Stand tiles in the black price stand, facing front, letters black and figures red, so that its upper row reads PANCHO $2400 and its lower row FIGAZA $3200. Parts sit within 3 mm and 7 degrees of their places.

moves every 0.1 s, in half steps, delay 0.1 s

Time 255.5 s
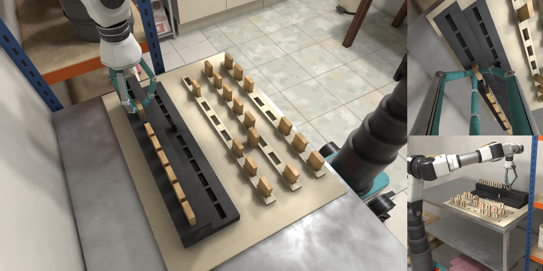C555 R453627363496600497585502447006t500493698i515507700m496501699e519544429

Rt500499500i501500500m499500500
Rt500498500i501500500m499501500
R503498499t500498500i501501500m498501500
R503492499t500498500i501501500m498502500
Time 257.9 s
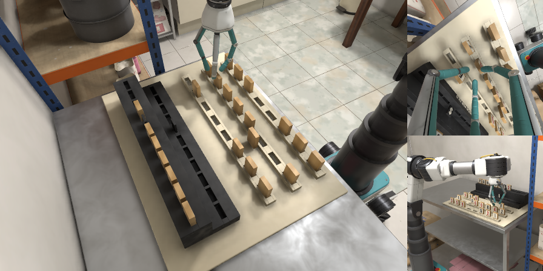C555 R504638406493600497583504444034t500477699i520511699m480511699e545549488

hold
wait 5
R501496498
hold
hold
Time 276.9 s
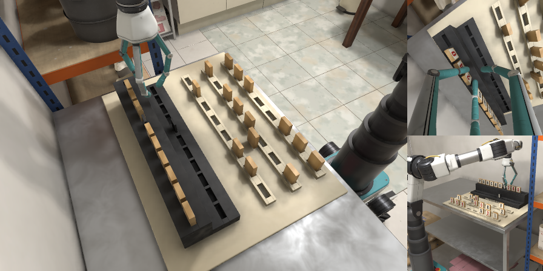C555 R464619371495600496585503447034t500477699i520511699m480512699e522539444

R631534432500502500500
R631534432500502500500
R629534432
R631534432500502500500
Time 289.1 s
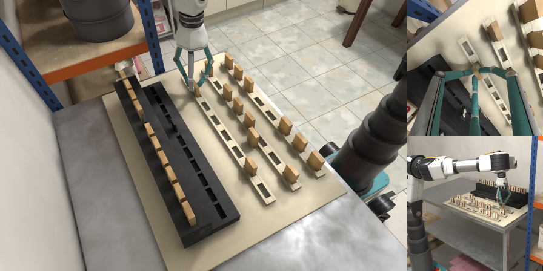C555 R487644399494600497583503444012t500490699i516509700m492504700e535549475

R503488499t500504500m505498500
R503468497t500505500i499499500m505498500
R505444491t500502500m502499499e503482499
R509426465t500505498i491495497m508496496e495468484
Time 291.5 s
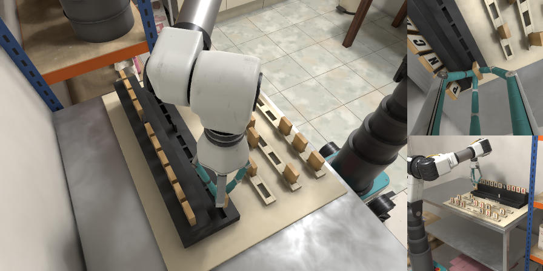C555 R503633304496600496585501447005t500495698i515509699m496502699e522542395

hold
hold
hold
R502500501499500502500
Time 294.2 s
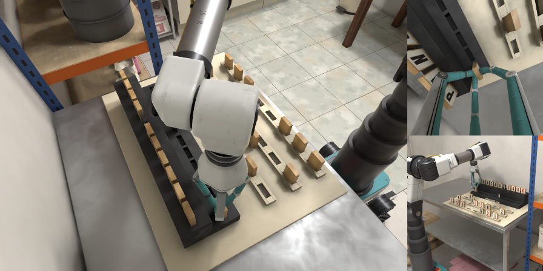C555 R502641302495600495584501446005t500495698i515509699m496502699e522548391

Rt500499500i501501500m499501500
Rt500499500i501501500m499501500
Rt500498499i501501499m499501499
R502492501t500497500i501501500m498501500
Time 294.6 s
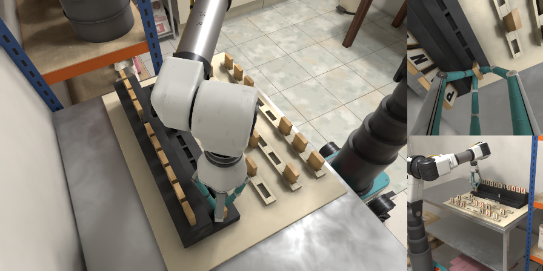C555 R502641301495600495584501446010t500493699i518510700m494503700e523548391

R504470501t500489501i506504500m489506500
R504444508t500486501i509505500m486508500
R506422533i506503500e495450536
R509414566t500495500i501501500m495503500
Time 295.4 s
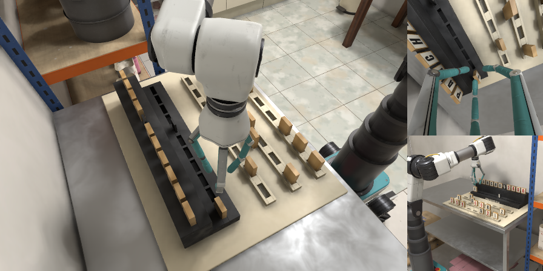C555 R503627317494600494584502446036t500477699i523513700m480511700e521538405

R517504657
R518506655
R518510655
R518510655502500501500e524506648
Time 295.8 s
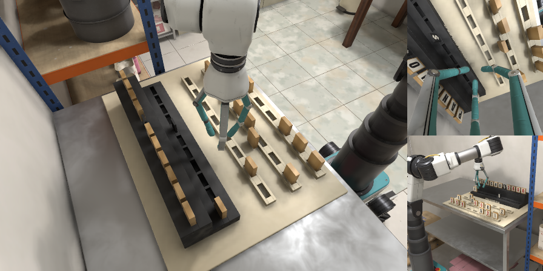C555 R505628341495600495584502445034t500477699i521512700m480511700e520536428

R517510657e534510651
R519510657e544514652
R517508657
R520508655503502499500
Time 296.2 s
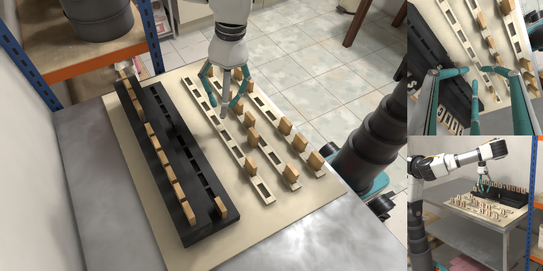C555 R508630365494600495584502445034t500477699i521512700m480511700e525537451

R518510655
R518510655
R518510655
R518510655502500501500
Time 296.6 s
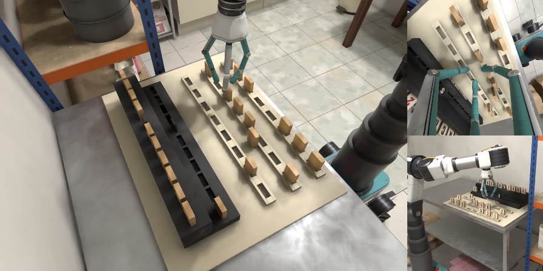C555 R510631389494600495583502445034t500477699i521512700m480511700e535542474

R518510655
R516512654
R517518646
R515524633504502501500
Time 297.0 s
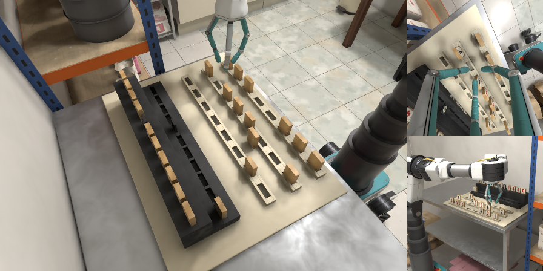C555 R513633413494600495583503445034t500477699i521512700m480511700e552552494

R513534598
R510538562
R505532529
hold
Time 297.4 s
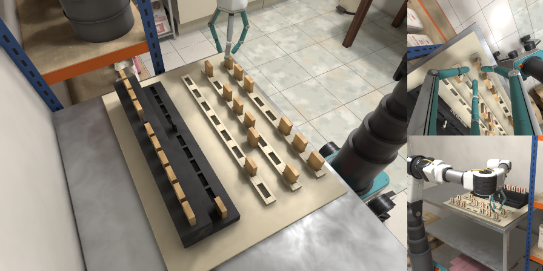C555 R514638428494600496583503444034t500477699i521512700m480511700e567561505

R503506503
hold
hold
hold
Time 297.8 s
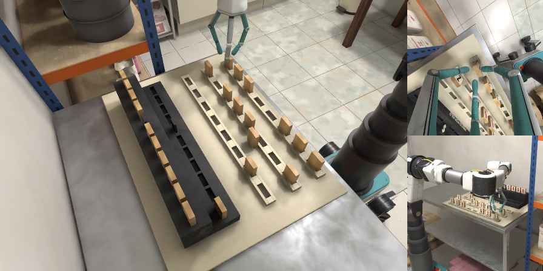C555 R515640429494600497583504444034t500477699i521512700m480511700e568562505

hold
hold
R501496498
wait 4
R503510499t500505500i496497500m504498500
R503522499500502500500
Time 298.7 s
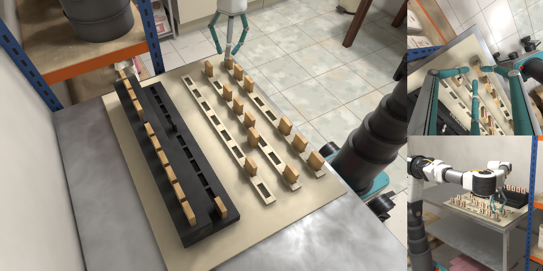C555 R514640429494600497583504444034t500477699i521512700m480511700e568562505

R503526499t500505500i495498500m504498500
R503522499t500505500i495498500m504498500
Rt500505500i495498500m504498500
Rt500505500i496497500m504498500
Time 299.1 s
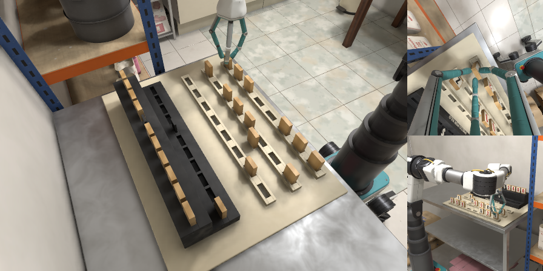C555 R514644429494600497582503444020t500485699i514509700m485508699e567562505

R501500498t500505500i500499500m504497500
Rt500505500m504497500
R499498497t500506500m505498500
Rt500506500m505498500
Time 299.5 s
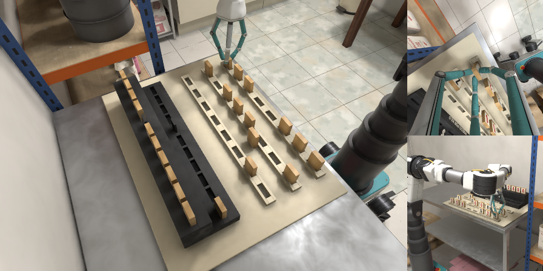C555 R514644429494600497582504444013t500490700i515509700m490505700e567562505

Rt500506500i498499499m505498500
Rt500506499m505497500
R503496499t500504498i495497498m503498498
R503488499t500508497i488493496m509495496
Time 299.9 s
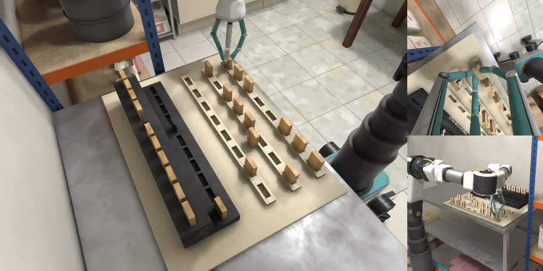C555 R514644429494600497582504443008t500495700i517510700m494503700e567562505

R503468497t500513494i482489493m515491492
R501444492t500514494i480488492m517490492
R498418472
R496406446
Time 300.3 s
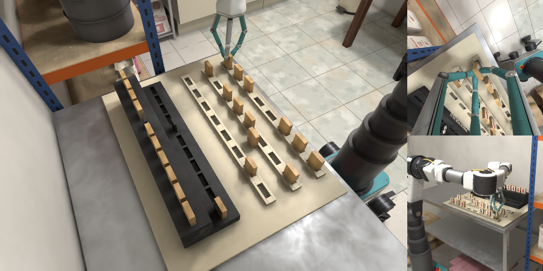C555 R514640429494600497582504443005t500496699i515510700m496503699e567562505

R492416412500498500500
R489438383
R487464364e396436412
R485482355e394436399
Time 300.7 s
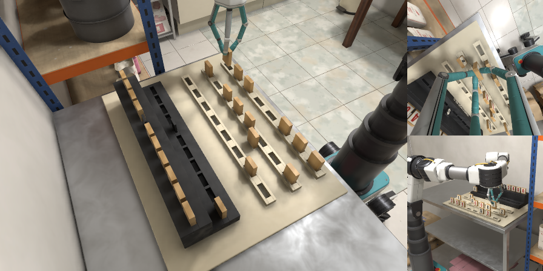C555 R512628416494600497583504444005t500496699i515510700m496503699e558556499

R485494350498500499500e400440393
R485498350e407450384
R485502350498498499500e413456376
R486502351498498499500e422464375
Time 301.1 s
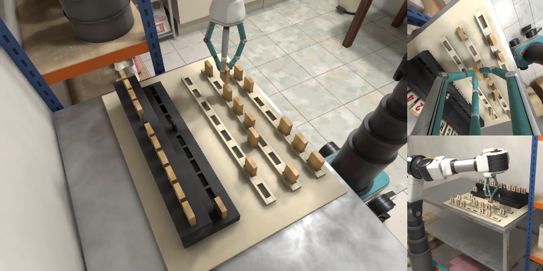C555 R509627393494600497583503444005t500496699i515510700m496503699e541546482

R485502350e430472371
R485500350e439478369
R485502350497498501500e446486365
R485502348e454490366
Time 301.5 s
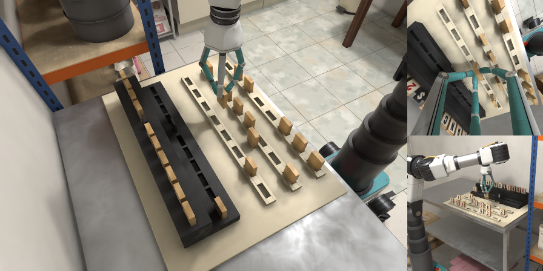C555 R505628371495600497583503445005t500496699i515510700m496503699e528540461

R485502348
R485500348
R486502351
R485500350496498501500
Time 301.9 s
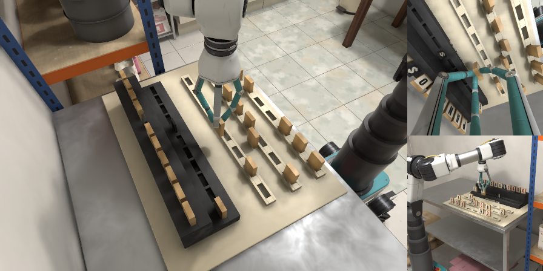C555 R502628348495600496584502445005t500496699i515510700m496503699e521538439

R486504351
R486506353
R487514364
R488520381
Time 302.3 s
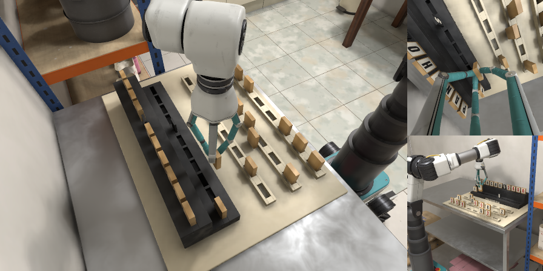C555 R499629325495600495584501446005t500496699i515510700m496503699e519540418

R493530416
R497536451
R501530477
hold
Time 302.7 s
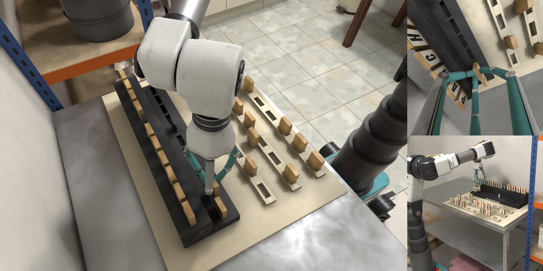C555 R497634312495600495584501446005t500496699i515510700m496503699e520545402

R503506497
hold
hold
hold
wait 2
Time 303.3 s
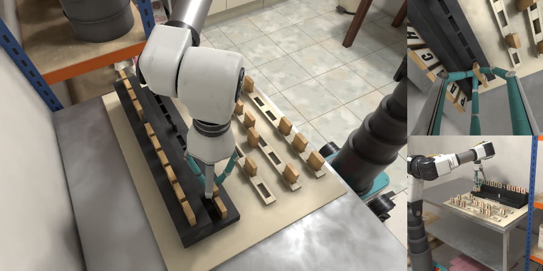C555 R497636312495600494584501446005t500496699i515510700m496503699e520546402

R500500500
R500504500
R500510500
R500512500
R502514501
R502514501e499508496
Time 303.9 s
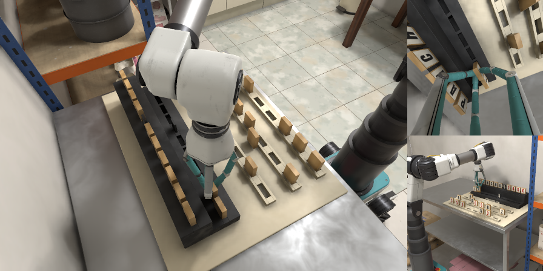C555 R497637312495600494584501446005t500496699i515510700m496503699e520547402

R502514501e499508496
R503514499e500506494
R503510499
R503506499
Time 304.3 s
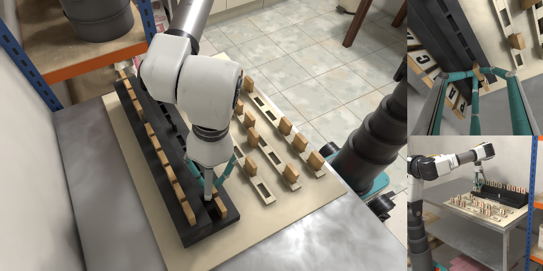C555 R497640312495600494584502446005t500496699i515510700m496503699e520548401

hold
hold
hold
hold
R504500499
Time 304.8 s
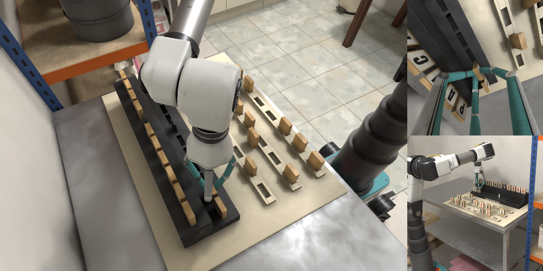C555 R497641312495600494584501446005t500496699i515510700m496503699e520548401

R504500501
hold
hold
hold
R503500499t500507497i489493496m509495496
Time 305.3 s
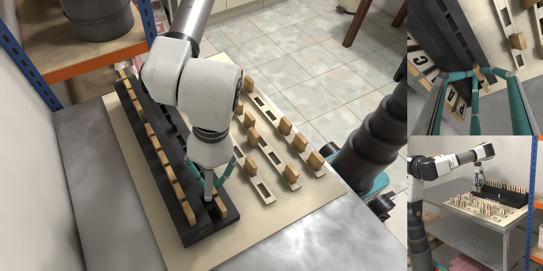C555 R497641312495600494584501446006t500496699i515510700m495503699e520548401

R501500498t500501500i499499500m501499500
Rt500499500i501500500m499500500
Rt500499500i501501500m499501500
R503498499t500498500i501501500m499501500
R503492499t500498500i502501500m498501500
R504474501t500488500i506503500m492505500
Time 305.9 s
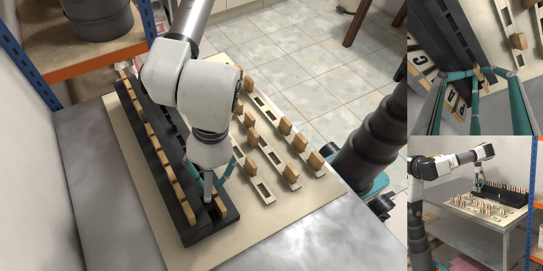C555 R497641312495600494584501446011t500494699i517511700m494504699e520548401

R508454507t500484500i510505499m487507500
R521444526500502500500i507503499m489506500
R539446548i502501500
R560460576502504501500i498498500
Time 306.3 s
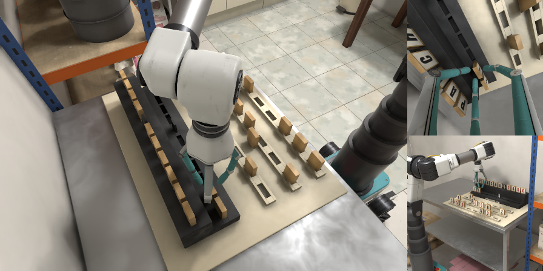C555 R497636313494600494584502446036t500478699i526515699m482511699e520545403

R572476596i497498500
R581492608504504499500i496498500
R586502613503504499500i496498500
R588508612503506499500e504486600
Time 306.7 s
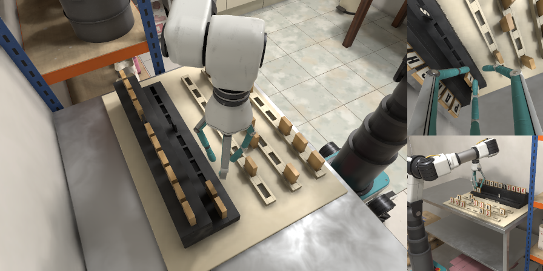C555 R507632325494600495583502445036t500477699i523514699m480512699e519540416

R586514611e508488595
R581520603504504499500
R570526589504504499500
R553534565
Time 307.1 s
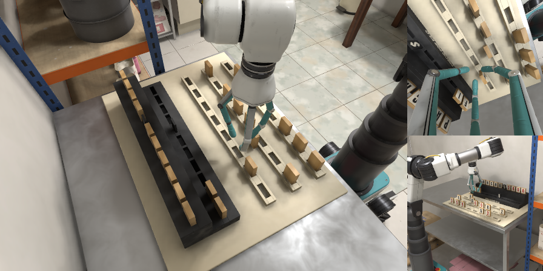C555 R519634342493600495582503442034t500477699i521512699m480512699e520537431

R532536539
R517528518
hold
hold
